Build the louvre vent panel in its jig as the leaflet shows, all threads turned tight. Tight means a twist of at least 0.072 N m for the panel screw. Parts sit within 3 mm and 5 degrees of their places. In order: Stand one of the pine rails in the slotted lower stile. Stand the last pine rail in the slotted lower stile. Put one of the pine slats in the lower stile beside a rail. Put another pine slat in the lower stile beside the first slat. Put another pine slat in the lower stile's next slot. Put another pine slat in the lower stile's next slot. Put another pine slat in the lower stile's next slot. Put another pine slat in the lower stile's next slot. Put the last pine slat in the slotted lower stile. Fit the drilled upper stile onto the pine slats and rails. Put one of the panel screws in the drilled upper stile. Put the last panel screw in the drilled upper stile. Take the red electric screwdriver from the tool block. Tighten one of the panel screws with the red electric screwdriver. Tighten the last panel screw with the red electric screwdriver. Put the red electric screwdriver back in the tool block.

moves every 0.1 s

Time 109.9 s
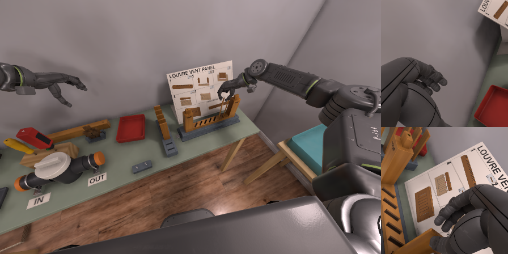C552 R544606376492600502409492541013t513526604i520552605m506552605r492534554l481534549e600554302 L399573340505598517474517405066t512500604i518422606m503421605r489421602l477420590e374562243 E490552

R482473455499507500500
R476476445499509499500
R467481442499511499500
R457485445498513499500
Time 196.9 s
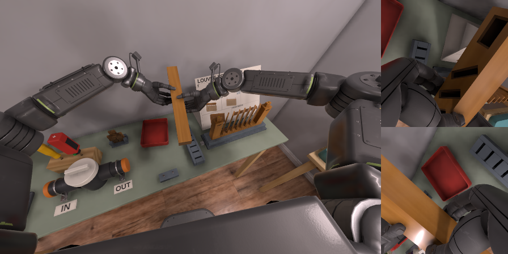C552 R491581342402498480492596527034t513515605i518561606m503561606r489561602l477571593e598547303 L484578351599511491507406468029t516482604i519440606m504440605r490441602l477446591e400558284 E490552

Rt501507499i500495499m500498499r500494500
Rt502526492i500486496m500493497r500497499l500501500
Rt504540482i499477492m501487496r501494498 Lt500456477i498528488l500501500
Rt505544478i499475491m501487496r501492498l500498501
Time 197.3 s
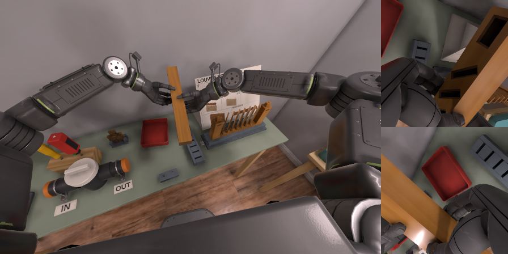C552 R491581342402498480492596527030t513518604i517561605m503561605r489561602l477574592e598547303 L484578351599511491507405468029t516482604i519440606m504440605r490441602l477446591e400558284 E490552

Rt505543477i499473490m501485495r501493498
Rl500499500 L500498498501500500500
Ll500499500
hold
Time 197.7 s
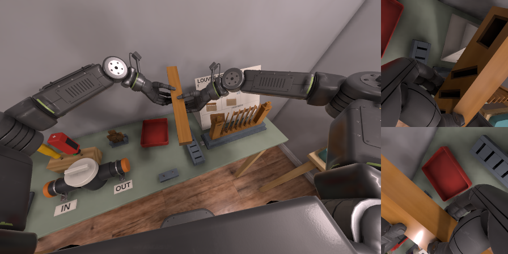C552 R491581342402498480492596528030t512519604i516561605m504561605r490561602l477570593e598547303 L484578351599511491507406468029t516482604i519440606m504440605r490441602l476446591e400558284 E490552

hold
Lt500464486i498522493m501510497r501505499
Lt499487497i499508498m500504499r500502500
Lt500501500i500499500m500499500r500499500
Lt500501500r500499500l500499500
Lt500502500i501499500m500498500r500498500l500498500
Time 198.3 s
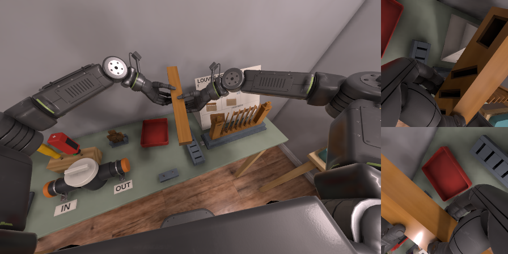C552 R491581342402498480492596528029t512519604i516561605m504561605r490561602l477570593e598547303 L484578351599511491507406467034t516484605i519437606m504438605r490439602l476445591e400558284 E490552

R499499498 Li500499500m500498500r500498500l500497500
Lt499506500i500496500m500495500r500494500l500492500
L500500499t498509499i499490499m500489499r500489500l500486501
Lt498512500i499483499m500485500r499486500l500484501
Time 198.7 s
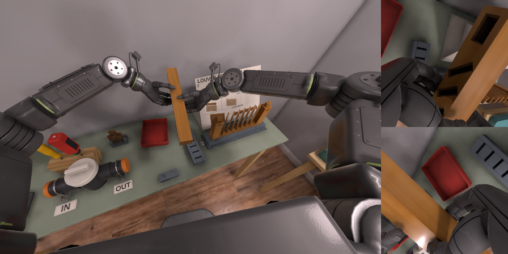C552 R491581342402498480492596527029t514519604i515561605m504561605r490560602l477570593e598547303 L484578351599511491507406467048t515491604i519430605m504430605r490431603l476434592e400558284 E490552

Lt498510500i499487499r499489500l501487500
Lt498506500i499496500m500495500l501491498
Lm500501500
Lm500501500
Lm500501500
L499499498
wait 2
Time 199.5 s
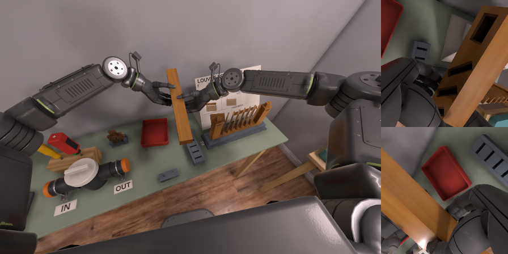C552 R491581342402498480492596527029t514519604i515561605m504561605r490560602l477571593e598547303 L484578351599511491507406467063t513498604i518423605m504423605r489423603l477424591e400558283 E490552

Rt503542478i502472489m500485495r500494499
hold
hold
Ri493476491r500492498 L499499498
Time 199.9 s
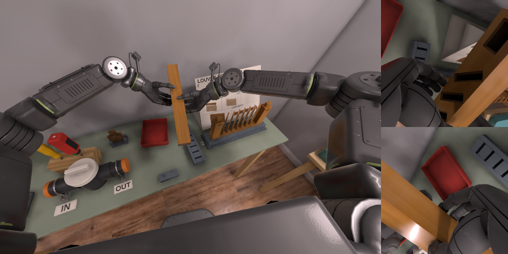C552 R491581342402498480492596527029t510518604i526559605m503561605r489562603l477571593e598547303 L484578351599511491507406467063t513498604i518423605m504423605r489423603l477424591e400558283 E490552

L490499496
Rt509543478 L479499494
Ri497474491 L467499492
L460498490
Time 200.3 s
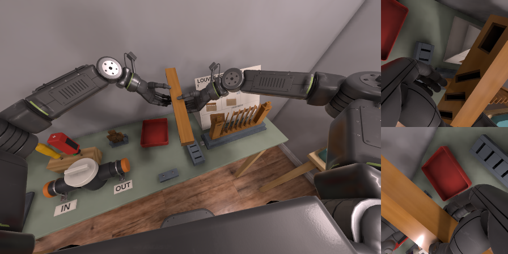C552 R491581342402498480492596527030t511518604i518561605m503560605r489560602l477572593e598547303 L479578350599511492507406467063t513498604i518423605m504423605r489423603l477424591e397558281 E490552

L456494489502502503500e481495482
R501499499501499499500t507543478i499472490 L456490489505504506500e482491482
R509499501505496497500 L458484489509507511500e485485485
R518498504509492493500 L462481489512510514500e489483489
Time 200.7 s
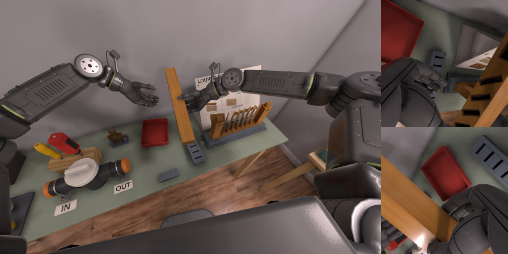C552 R492581342402499479493596528030t513518604i523560606m503560605r489560602l477572593e599547303 L466576347598516489511408463063t513498604i518423605m504423605r489423603l477424591e391556275 E490552

R526497506513489490500 L465481490514511517500e490481491
R530496507516487488500 L467483490514512518500e492479490
R532497507517487488500 L468488490514512518500e492477489
R532496507518486488500 L468491489514512518500e492475488
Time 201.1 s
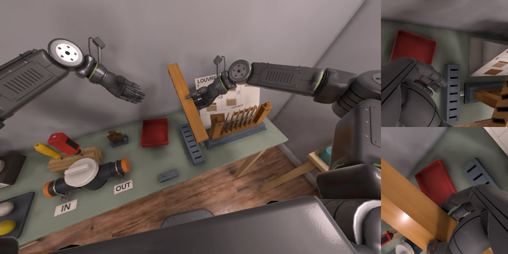C552 R500581344407514468499591542030t513518604i524560606m503560605r489560602l477572593e601545301 L454572344591536481522418448063t513498604i518423605m504423605r489423602l477424591e387550271 E490552

R533497507518486487500 L468494489515512518500e491476485
R533496507518486487500 L468495489515512518500e491479484
R532496507518486487500 L468496489515512518500e491481483
R532496507517486487500 L468497489514512518500e491485482
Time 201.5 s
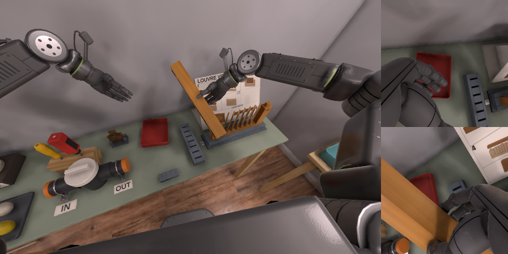C552 R511581346416534459503580559030t513518604i524560606m503560605r489560602l477572593e603543298 L444571341580556478529432432063t513498604i518423605m504423605r489423602l477424591e384542266 E490552

R532497507517485487500t507544477i493472489 L468497489514512518500
R532497506517485487500 L468497489514512518500
R532497506518485487500 L469497489514513518500
R532496506518486487500 L469498488514512518500
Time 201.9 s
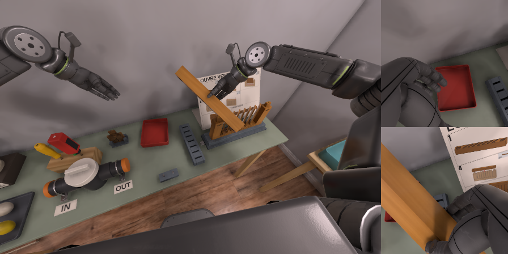C552 R521581349429554454503567574029t516519604i515561605m502559605r489557601l477572593e605541296 L433571338564574478530450419063t513498604i518423605m504423605r489423602l477424591e381540259 E490552

R532496506518486487500 L469498488515512518500
R532496506518486487500 L469498488515512518500
R532497505518486487500t501542477i503472489r501496499 L469498488515512518500
R531497505518486487500 L469498488514512518500
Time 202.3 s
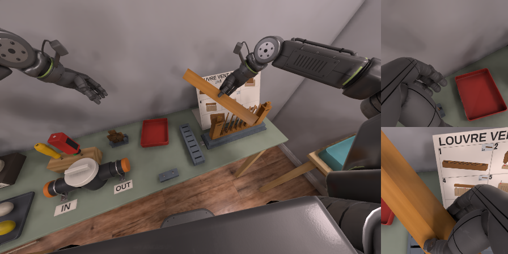C552 R532581351445571457499551586029t518519604i514561605m502559605r489556601l477572593e608540293 L423571335546587484527470408063t513498604i518423605m504423605r489423602l477424591e377540252 E490552

R531498505518486486500t500542478 L469498488514512518500
R531498505518485486500e509495488 L469498488514512518500
R532500505518486487500e509497488 L469498488515512518500
R532503505517486487500t499542478i503471489e510502488 L469498487515512518500
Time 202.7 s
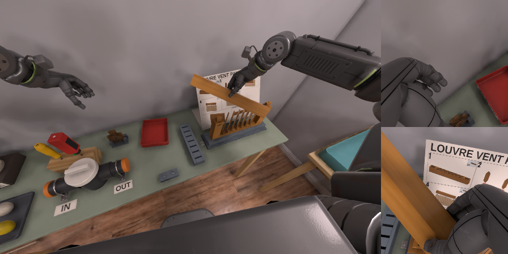C552 R543581353463586465491534594029t517519604i514561605m502559605r490557601l477572593e611540289 L412570332526596494518489402063t513498604i518423605m504423605r489423602l477424591e374542244 E490552

R532506504517486487500e511506487 L469499487515512518500
R532510504518485487500e512506485 L469499487514512518500
R532515504518486487500t498542478e513508483 L472500488513511516500
R532519504518486487500 L476499490511509514500
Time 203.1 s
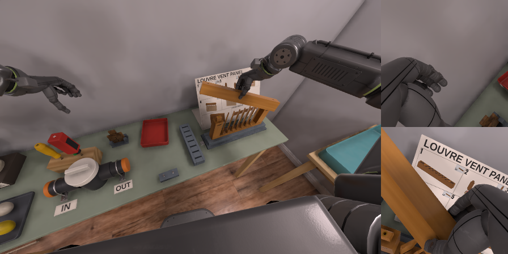C552 R553584356480595478480518596028t517519604i512561605m502559605r490556601l477572593e615542284 L402571329508599508505507400063t513498604i518423605m504423605r489423602l477424591e372545234 E490552

R531524504517486487500t497542478 L484499493507506509500
R529528503516487488500 L491499496504503505500
R525527503514489489500
R520523502511491492500
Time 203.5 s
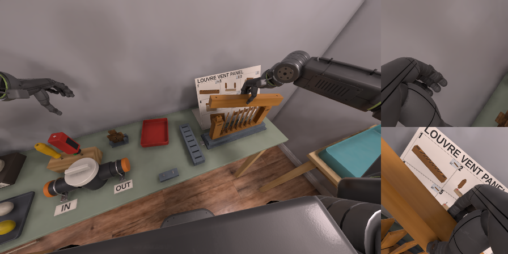C552 R563593358495600494468504595029t513519604i512561605m502560605r490558602l477572593e619546279 L397570328500599514499514401063t513498604i518423605m504423605r489423602l477424591e371546230 E490552

R513515500507494495500
R507508499504497497500
Rt500542479
hold
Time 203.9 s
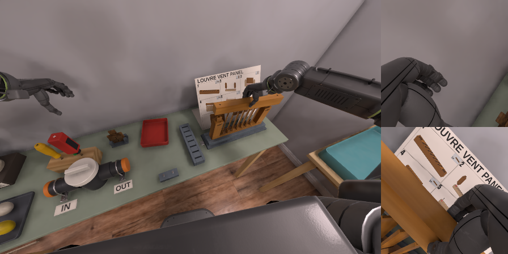C552 R566597358500600500463500593029t512519604i512561605m502560605r490559602l477572593e620547277 L397570328500599514499514401063t513498604i518423605m504423605r489423602l477424591e371546230 E490552

hold
hold
hold
R500498499
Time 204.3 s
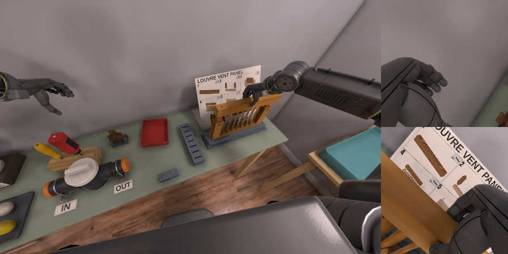C552 R566597358500600500463500593029t509518604i513560605m502560605r490559602l477572593e620547277 L397570328500599514499514401063t513498604i518423605m504423605r489423602l477424591e371546230 E490552

hold
hold
R499501500501498500500t504543478r500494498
R498505501501497500500
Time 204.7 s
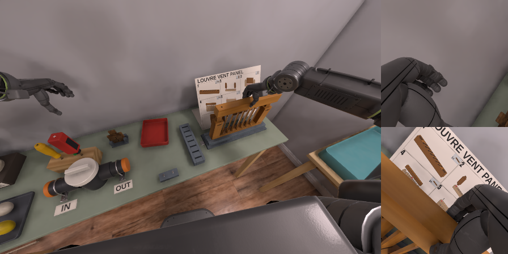C552 R566597359500600501462500593029t509518604i513560605m502560605r489560602l477572593e620547277 L397570328500599514499514401063t513498604i518423605m504423605r489423602l477424591e371546230 E490552

R498508500
R499509500
R500510499
R500511499t506544478r500494499
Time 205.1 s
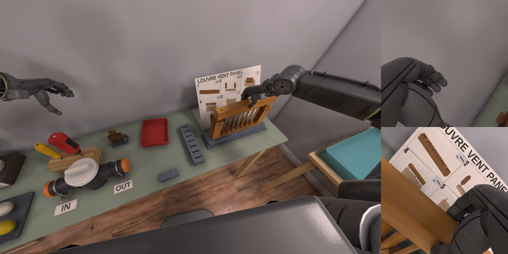C552 R566601359500600501461499592030t508518604i513560605m502560605r489560602l477572593e620548277 L397570328500599514499514401063t513498604i518423605m504423605r489423602l477424591e371546230 E490552

R500512499
R500513499
R500517498
R500520499
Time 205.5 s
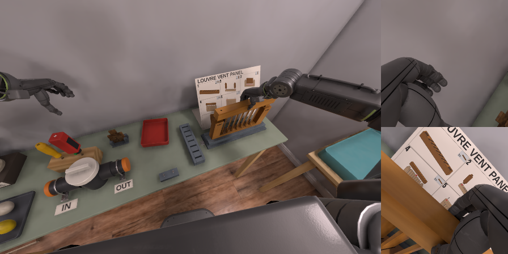C552 R566603360500600502461498592029t506518604i513560605m503560605r489560602l477572593e620549279 L397570329500599514499514401063t513498604i518423605m504423605r489423602l477424591e372546231 E490552

R501518499t509544478r500494499
hold
hold
hold
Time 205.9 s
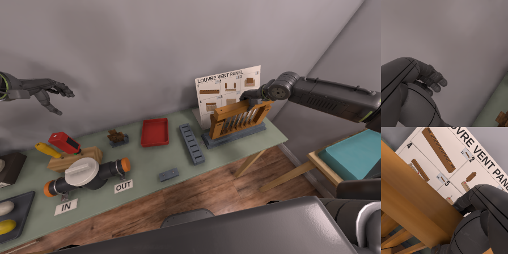C552 R566605360500600502461498592029t507518604i513559605m503560605r488560602l477572593e620549279 L397571329500599514499514401063t513498604i518423605m504423605r489423602l477424591e372546231 E490552

hold
Rt510544478r500494499
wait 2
R501499499
R501491499t511544478
R501483499
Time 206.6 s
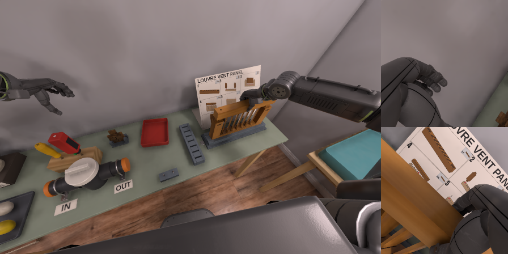C552 R566604359500600501461499592030t511517604i513560605m503559605r488559602l477572593e620549278 L397570328500599514499514401063t513498604i518423605m504423605r489423602l477424591e371546230 E490552

R501476498500500500500
R500473497
R500475497 L500499497
R500483498t503545477m501488496
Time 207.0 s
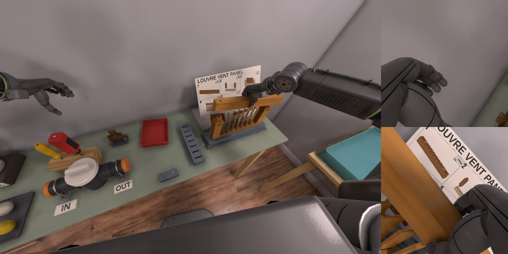C552 R566597359500600501461499592029t514517604i512560605m503559605r488557602l476572593e620548277 L397570328500599514499514401063t513498604i518423605m504423605r489423602l477424591e371546230 E490552

R500490500
hold
hold
hold
hold
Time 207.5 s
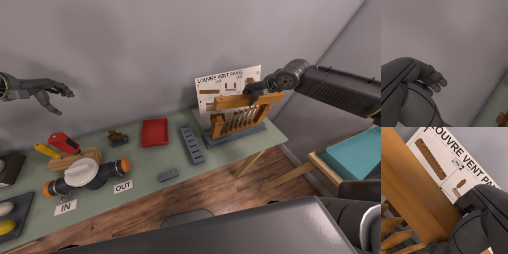C552 R566596359500600501461499592029t513517604i512560605m503559605r488557602l476572593e620548277 L397570328500599514499514401063t513498604i518423605m504423605r489423602l477424591e371546230 E490552

R500500498502494498500t502545477r500497499
R500503498503489495500
R500506498503488495500
R500508498503491496500
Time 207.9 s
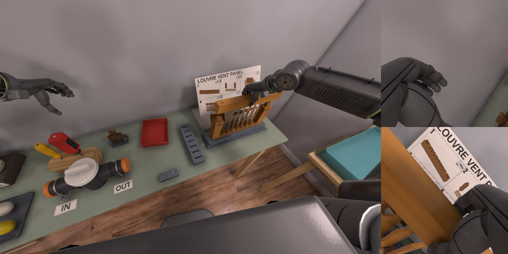C552 R566597359504600503453499588029t512517604i512560605m503559605r488558602l476572593e620548277 L397570328500599514499514401063t513498604i518423605m504423605r489423602l477424591e371546230 E490552

R500509498
R500511498
R500512499
R500513499
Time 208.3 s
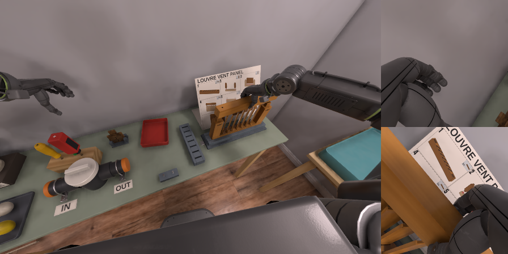C552 R566600359505600505449498586029t511517604i512560605m503559605r488558602l476572593e620549277 L397570328500599514499514401063t513498604i518423605m504423605r489423602l477424591e371546230 E490552

R500513499e498498502
R500513499
R500514499
R500516498
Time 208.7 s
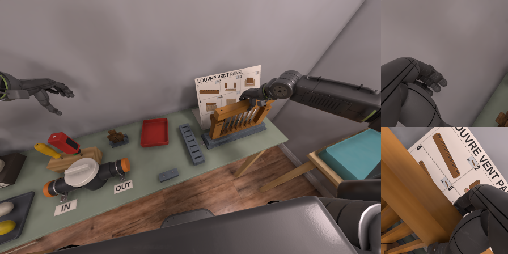C552 R566605359505600505449498586029t511517604i512560605m503559605r488558602l476572593e620549278 L397570328500599514499514401063t513498604i518423605m504423605r489423602l477424591e371546230 E490552

R500517498
R501521498
R501520499
hold
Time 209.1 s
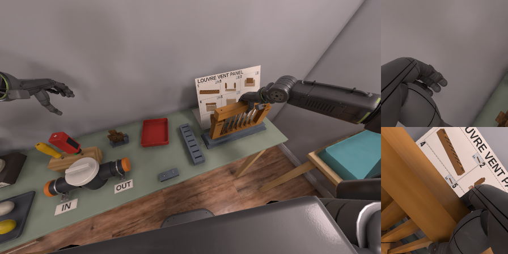C552 R566610359505600505449498586011t511530602i513553603m503554604r488557601l476572593e620550279 L397571328500599514499514401063t513498604i518423605m504423605r489423602l477424591e372546230 E490552

Rt502532482i503476490m501489496r502495499l499500500
R500499498500500500500t503530484i503478492r502496499
hold
Ri500480493
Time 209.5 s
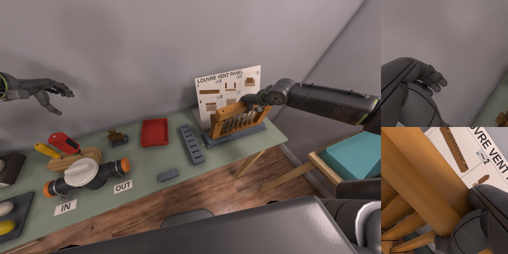C552 R566611359505600505449498586009t510530601i517552603m504552604r490553601l476571593e619550279 L397570328500599514499514401063t513498604i518423605m504423605r489423602l477424591e371546230 E490552

hold
hold
Rt505531483i502476490l501501500
hold
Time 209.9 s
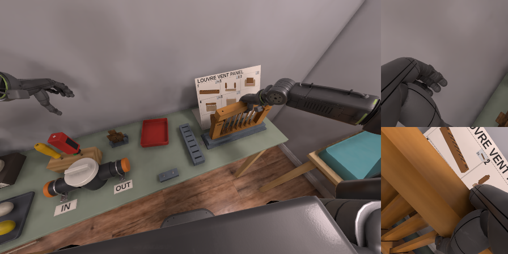C552 R566611359505600505449499586009t509530601i515553603m504551603r490552600l476571593e619550278 L397570328500599514499514401063t513498604i518423605m504423605r489423602l477424591e371546230 E490552

hold
Rt506531483i499480492l500499500
Rt506531484i498481493
hold
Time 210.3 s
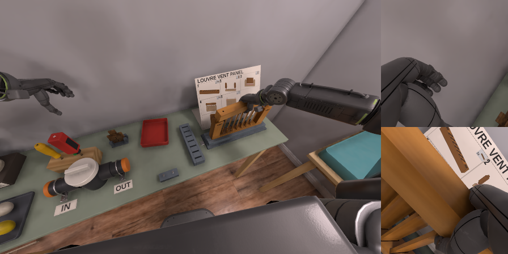C552 R566611359505600505449499586009t510530601i518552604m504551603r490552600l476572592e619550279 L397570328500599514499514401063t513498604i518423605m504423605r489423602l477424591e371546230 E490552

Rt506528486i499482493l500498500
Rt502514495i499491497m500496498r500499500l500499500
Rt499500500i499500500m500501500r500501500
Rt500499500i499501500l500502500
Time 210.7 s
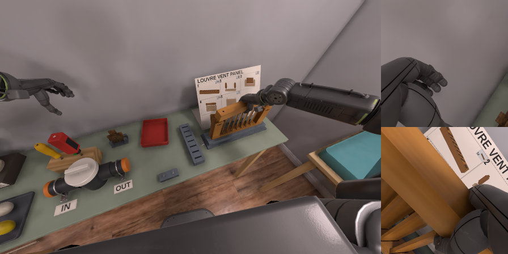C552 R566611359505600505449499586011t510529602i519554604m504551603r490552601l476572592e619550279 L397570328500599514499514401063t513498604i518423605m504423605r489423602l477424591e371546230 E490552

Rt500499500i499500500m500502500r500502500l500501500
Rt500500499i500500499m500503500r500503500l500501500
Rt500498500i500502500m500504500r500504500l500504499
Rt501488501i500511501m500512501r500511501l500509497
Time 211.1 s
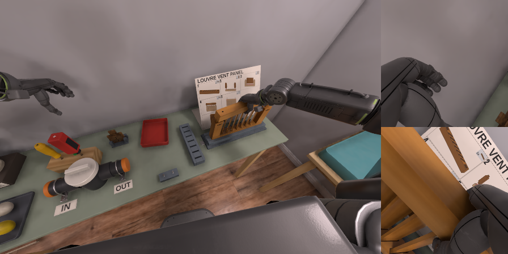C552 R566611359505600505449499586018t510525602i518557604m504555603r490555600l476574592e619550279 L397570328500599514499514401063t513498604i518423605m504423605r489423602l477424591e371546230 E490552

Rt502479502i499520501m500517502r500514502l500513494
Rt503478501i499520500m499517501r500515502
Rt502487501i500511500r500511500
Rt501496500i500502500m499505500
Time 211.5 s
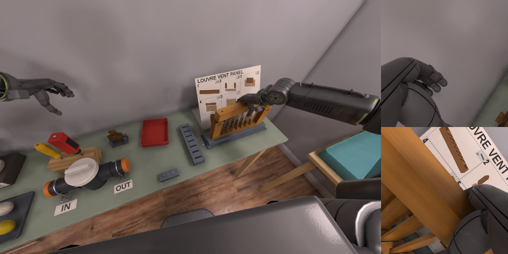C552 R566611359505600505449499586059t513504604i517577605m504573605r490572603l477585587e619550279 L397570328500599514499514401063t513498604i518423605m504423605r489423602l477424591e371546230 E490552

Rl500501499
hold
Rr500501500l500499500
Ri500499500l499499500
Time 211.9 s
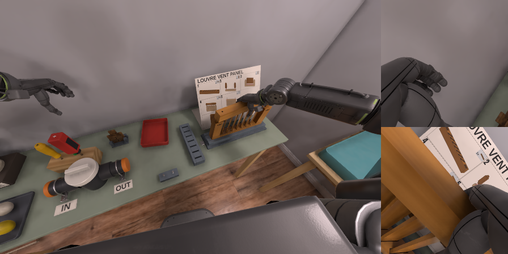C552 R566611359505600505449499586059t513504604i518576605m503574605r490574602l477584588e619550279 L397570328500599514499514401063t513498604i518423605m504423605r489423602l477424591e371546230 E490552

Rl499499500
Ri500499500
hold
hold
hold
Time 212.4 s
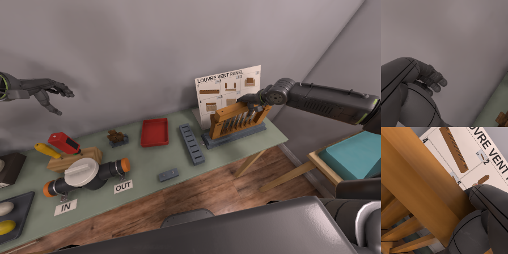C552 R566611359505600505449499586058t513504604i518575605m503574605r490575602l477580590e619550279 L397570328500599514499514401063t513498604i518423605m504423605r489423602l477424591e371546230 E490552

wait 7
R501500499
hold
hold
hold
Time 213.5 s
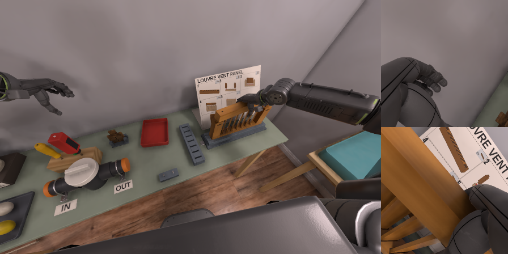C552 R566611359505600505449499586058t513504604i518575605m503574605r490575602l477580590e619550279 L397570328500599514499514401063t513498604i518423605m504423605r489423602l477424591e371546230 E490552

R501493500499502501500
R501486500499503502500
R501481500498505503500l499504498
R501479500498505504500l499502499
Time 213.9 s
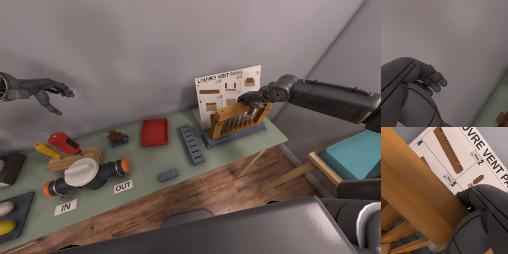C552 R566607359503600503452499588058t513504604i518575605m503574605r490575602l477581589e620549278 L397570328500599514499514401063t513498604i518423605m504423605r489423602l477424591e371546230 E490552

R502479500497505504500l500501500
R502480501497505503500l500499501
R501485500l500498501
R500491500499502501500l500497501
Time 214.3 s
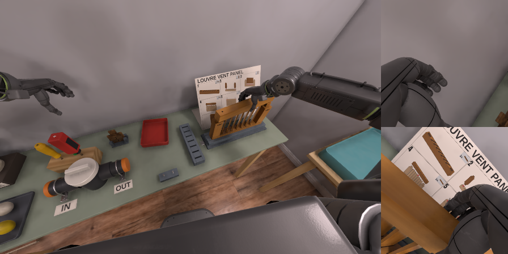C552 R567602360500600500457500590058t513504604i518575605m503574605r490575602l477579590e620548278 L397570328500599514499514401063t513498604i518423605m504423605r489423602l477424591e371546230 E490552

R500496499l500497501
hold
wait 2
Rt500507500i500494500m500495500r500494500l500493501
hold
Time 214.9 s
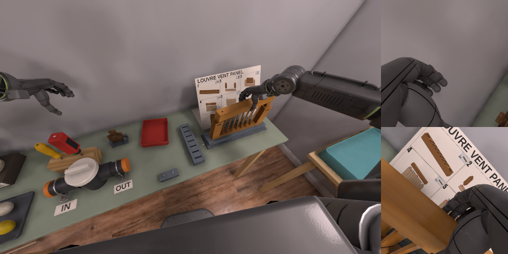C552 R567601360500600500457500590056t513505604i517574605m503574605r490574602l477575591e620548278 L397570328500599514499514401063t513498604i518423605m504423605r489423602l477424591e371546230 E490552

Rm500495500
Rt500505500i500495500m500495500r500495500l499496500
Rt500504500i500495500m500495500r500495500
Rt500504500i500495500m500495500r500495500l500497500
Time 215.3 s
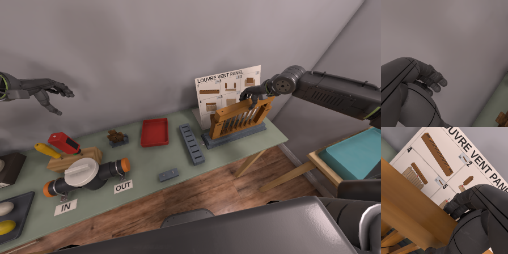C552 R567601360500600500457500590042t513512604i517567605m503567605r490567602l477567592e620548278 L397570328500599514499514401063t513498604i518423605m504423605r489423602l477424591e371546230 E490552

Rt500504500i500495500m500495500r500495500l500496500
Rt500504500i500495500m500495500r500496500
Ri500495500m500495500r500495500l500496500
Rt500499500i500498500m500498500r500496500l500496500
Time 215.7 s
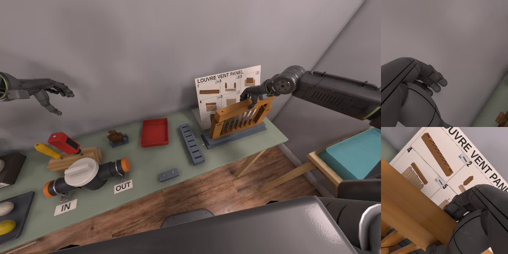C552 R567601360500600500457500590034t513515604i517562605m503562605r490562602l477563592e620548278 L397570328500599514499514401063t513498604i518423605m504423605r489423602l477424591e371546230 E490552

Rt501517497i500492499m500496499r500496500l500495500
Rt503535488i500484495m500492497
Rt505546478i499477492m500488496r500495499
Rt505544478r500493498l500497499
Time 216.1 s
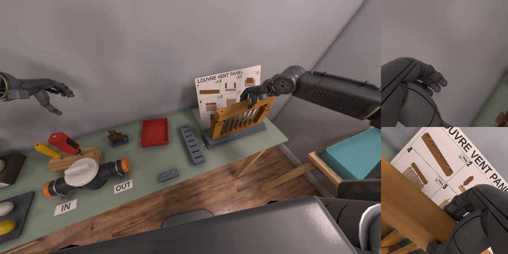C552 R567601360500600500457500590030t513518604i517560605m503561605r490561602l477560592e620548278 L397570328500599514499514401063t513498604i518423605m504423605r489423602l477424591e371546230 E490552

Rt505544477i499474491m501485495
Rl501496499
Ri502473490l501497500
hold
